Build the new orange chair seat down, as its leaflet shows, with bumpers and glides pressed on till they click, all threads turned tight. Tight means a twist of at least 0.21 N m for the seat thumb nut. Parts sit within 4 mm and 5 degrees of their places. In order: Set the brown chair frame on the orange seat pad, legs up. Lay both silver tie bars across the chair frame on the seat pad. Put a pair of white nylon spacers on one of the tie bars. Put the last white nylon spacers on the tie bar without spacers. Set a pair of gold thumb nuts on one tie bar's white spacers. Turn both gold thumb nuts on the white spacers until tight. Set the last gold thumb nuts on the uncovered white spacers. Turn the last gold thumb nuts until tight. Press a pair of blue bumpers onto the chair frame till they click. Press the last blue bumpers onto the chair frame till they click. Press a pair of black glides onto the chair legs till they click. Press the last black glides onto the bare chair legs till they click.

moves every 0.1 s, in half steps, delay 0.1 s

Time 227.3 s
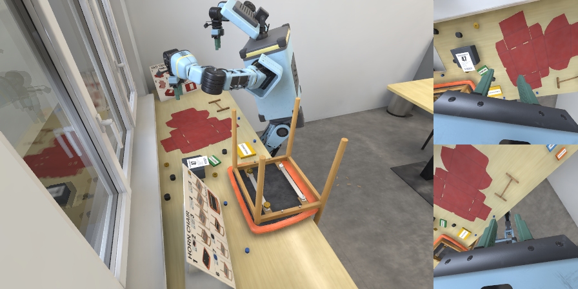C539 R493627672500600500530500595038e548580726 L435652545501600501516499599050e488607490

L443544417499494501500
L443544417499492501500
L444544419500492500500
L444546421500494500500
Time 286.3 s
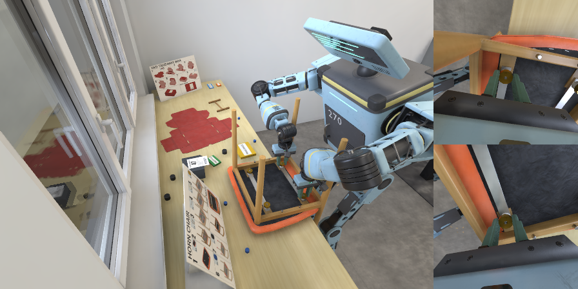C539 R571725479500600500402500482031e550652551 L583724425499600499402499478034e585622365

R500500500500418500500 L500500500500418500500e508520485
R499500499500402500500 L501500499500404500500
R500500500500394500500e487466485 L500500500500394500500
R500500500500392500500 L501502499500390500500
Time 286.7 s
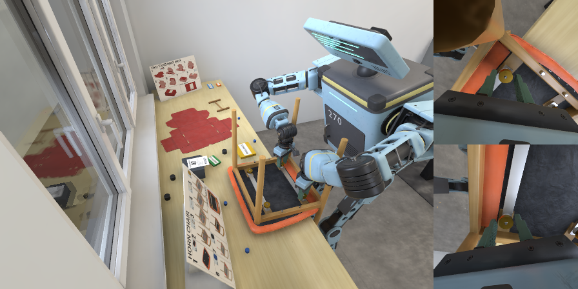C539 R571725479500600500428500431038e548647549 L583724425500600499430499428038e587627361

R500500500500392500500 L500500500499390501500
R500500500501390499500 L500500500499392501500
R500500500501390499500e491464481 L500500500500392503500e513528488
R499500499500390500500 L500502500500390503500
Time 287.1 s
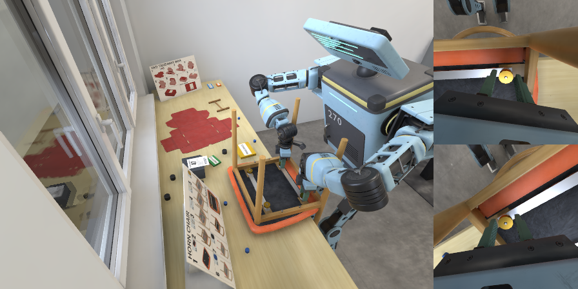C539 R571725479500600500502500400038e546641545 L583724425500600499506499400038e590634357

R500498500500392500500 L500500500500390500500
R501500501500392497500 L500502500500390500500
R500500500501392499500e494462478 L500500500499392501500e513526491
R499500499500392500500 L500500500499392501500
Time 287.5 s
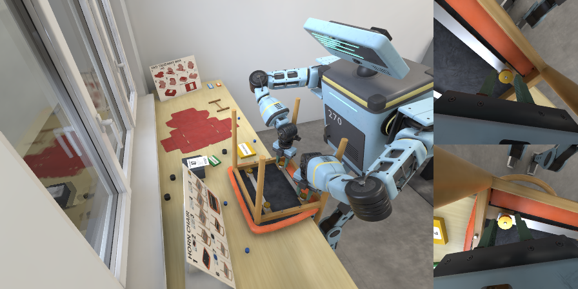C539 R571725479500600500575500433038e544633541 L583724425500600499578499437038e593641354

R499498499500398500500 L500500500500398503500
R500500500501418499500 L501502499501418501500
R501500501501442499500 L500500500500442500500e504512496
R500500500500468500500 L500500500500470500500
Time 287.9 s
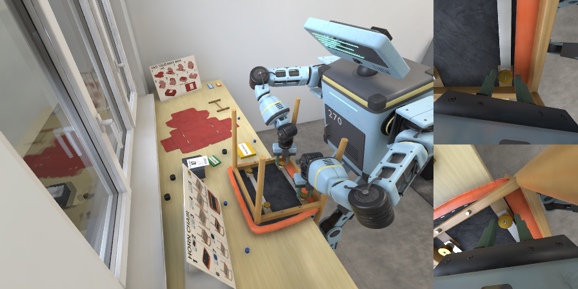C539 R571725479500600500600500501038e544627536 L583724425500600499600500505038e597647353

L500500500500490500500
hold
L500500500
R500500500500504500483 L500500500500504500483
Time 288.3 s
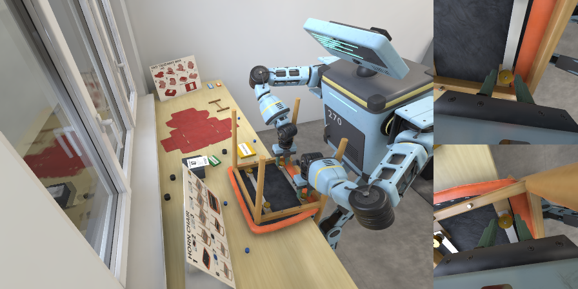C539 R571725479499600500599500515038e544626535 L583724425500600499598500519038e597648353

R499500501500516500500 L500500500500516500500
R499500501500532500500 L500500500500534500500
R500500500500558500500 L499500501500558500500
R500500500500582500500 L499500501500582500500
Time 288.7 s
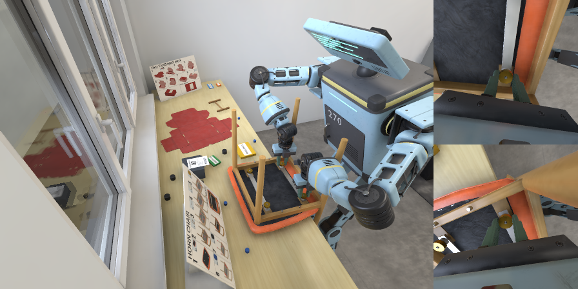C539 R571725479500600500600500503027e544627536 L583724425500600499600500506027e596647353

R500500500499598501493 L500500500500598500493e484470509
R500500500499606501500e504528520 L500500500500606500504
R501500501499608501504 L500500500500608497500
R503500500499608501500 L500500500500610497500
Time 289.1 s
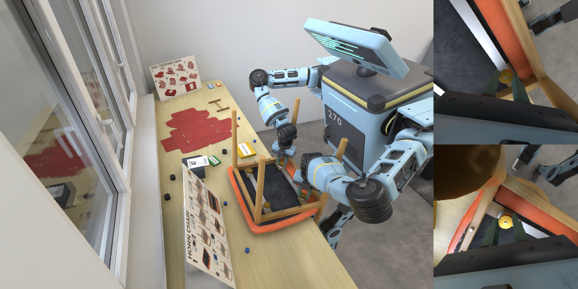C539 R571725479500600500578500437027e544633541 L583724425499600499580500441027e593641354

R503500500500610500500 L500500500499610499500
R503500500500610500500 L500500500500610500500
R503500500500610500500e508528515 L500500500499608499500e482464519
R503500500499610501500 L500500500499610499500
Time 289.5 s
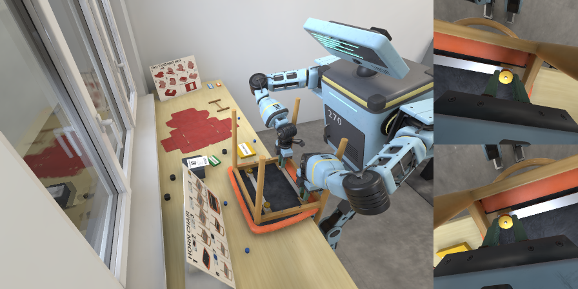C539 R571725479500600500507500400027e546640546 L583724425500600499511499401027e591635357

R503500500499608501500 L500500500499610499500
R501500499500608500500 L500500500500610500500
R501500499500608500500 L500498500500608500500
R501500499499602501500e509526510 L500498500499602499500
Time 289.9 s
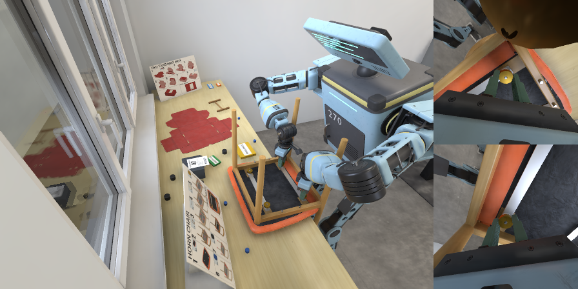C539 R571725479500600500431500427027e548647549 L583724425500600499434499425027e587628361

R501500499499582501500 L500498500499582499500
R501500499499558501500 L500498500499558499500
R501500499499532501500 L500498500500532500500
hold
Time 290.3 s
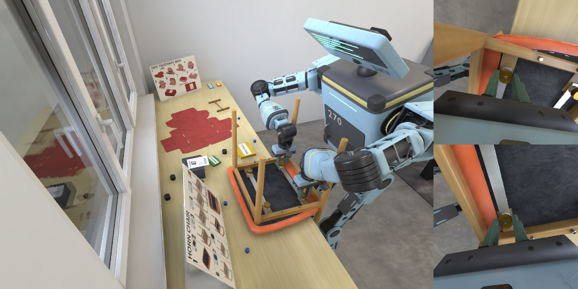C539 R571725479500600500402500481027e550652551 L583724425499600499403499477027e585623365

hold
hold
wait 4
R501500499500484500511 L500496500500484500511
R501500499500464500500 L500496500500466500500
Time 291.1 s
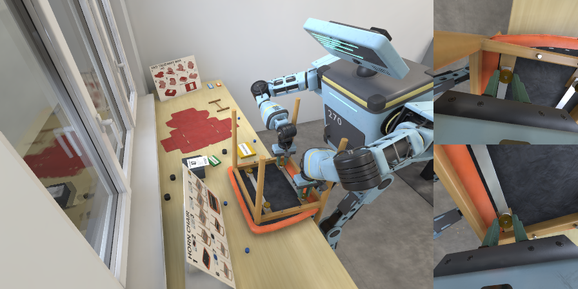C539 R571725479500600500401500486027e550652551 L583724425499600499402499482027e585622365

R500500500500440500500 L500498500500440500500e505510490
R500500500500418500500 L500502500500418500500
R499500499500404500500e488468487 L500502500500404500500
R500500500500396500500 L500500500501394501500
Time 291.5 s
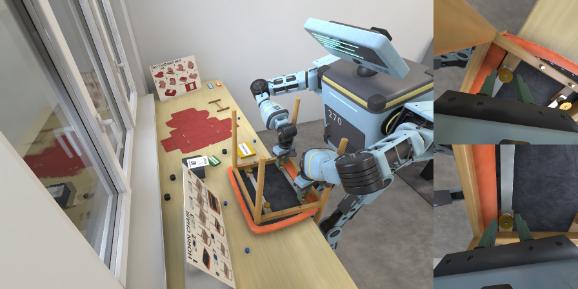C539 R571725479500600500416500446038e549649550 L583724425500600499418499442038e586625363

R500498500500390500500 L501500499500390503500
R500500500501390499500 L501502499500390500500
R499500501500392500500e488464481 L500500500500392500500
R500500500500390500500 L500500500499392501500e511526488
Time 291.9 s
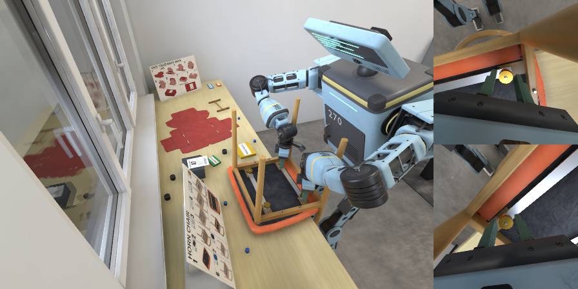C539 R571725479500600500481500402038e546642546 L583724425500600499485499401038e589632358

R500498500500390500500 L500500500499390501500
R499498499501392499500 L499500501500390503500
R500502500501392499500 L500502500500390500500
R500500500500390500500 L500500500500392500500e513526488
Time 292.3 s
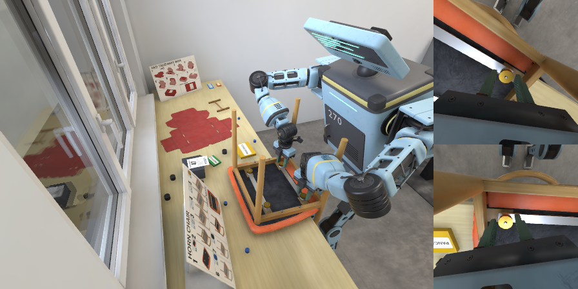C539 R571725479500600500559501419038e545634542 L583724425500600499563499422038e592639355

R500498500500392500500 L500500500500392503500
R500498500501398499500 L500500500500398503500
R500500500501418499500 L501500499500418500500
R500500500500442500500 L500500500500442500500
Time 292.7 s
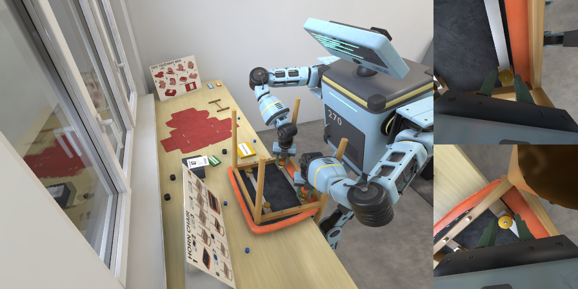C539 R571725479499600500599501487038e544628537 L583724425499600499600500491038e596646353

R500500500499470499500 L500500500500470500500
R500500500499490499500 L500500500500490500500e499496501
hold
hold
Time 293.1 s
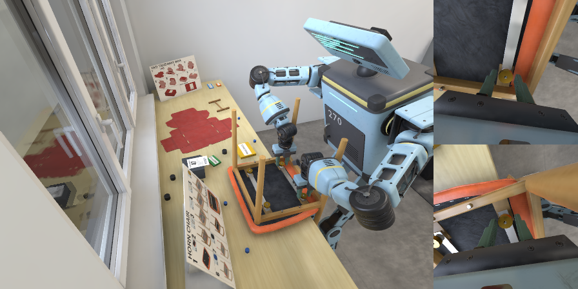C539 R571725479500600500599500515038e544626536 L583724425500600499598500519038e597648353

hold
hold
L500502500
hold
hold
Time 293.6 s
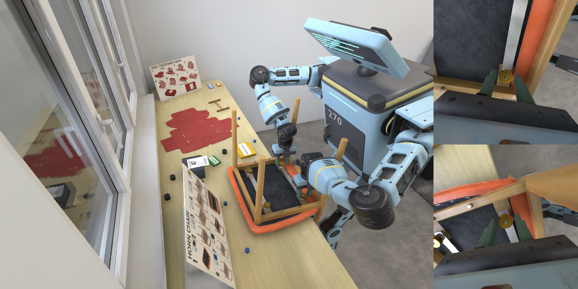C539 R571725479500600500599500514038e544626536 L583724425500600499598500519038e597647353

hold
R500500500500516500483 L500500500500516500483
R500500500500534500500 L500500500500534500500
R500500500500558500500 L501500501500558500500
R500500500500582500500e501520513 L500500500500582500500
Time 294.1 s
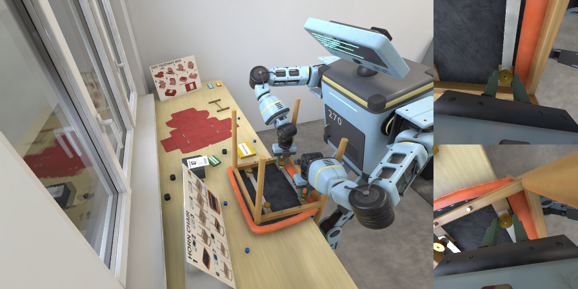C539 R571725479500600500600500502028e544627537 L583724425500600499600500506028e596647353

R501500501500598500500 L500500500500598500500
R501500501500606500492 L500500500499606499493e481466512
R501500501500608500500 L501500501499608499504
R501500501500608500500 L501500501500610497500
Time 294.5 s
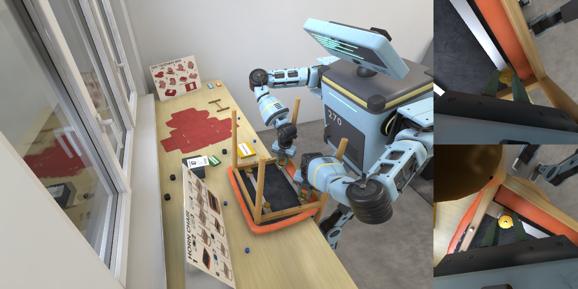C539 R571725479500600500578500437027e544632541 L583724425499600499580500441027e593641354

R503500500500610500500 L501500501500610497500
R503500500500610500500 L501500501499608499500e483464517
R503500500500608500500 L501500501499610499500
R500500500500608500500 L501500501499610499500
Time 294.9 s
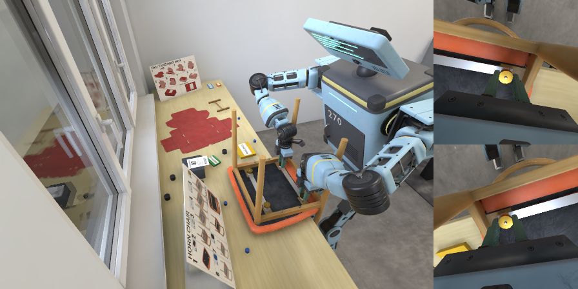C539 R571725479500600500507500400027e546640546 L583724425499600499511499401027e590634357

R500500500500610500500e508530512 L500500500499610499500
R500500500499610501504 L500500500499608499500
R500500500499608501500 L500500500499608499500
R500500500501602501500 L500500500499602499500
